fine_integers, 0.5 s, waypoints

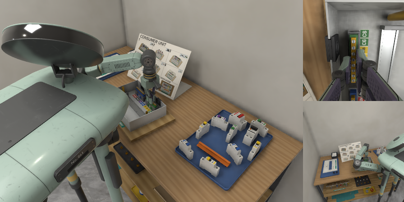R 600 -6 90, 1 0 -100, -90 44 -1, 8. Base. Camera -183 -508 829, 65 42 -63, 51 -86 -4
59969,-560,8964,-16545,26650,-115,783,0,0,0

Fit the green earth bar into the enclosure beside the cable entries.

59950,-534,9044,-16568,26679,-17,735,5,13,1
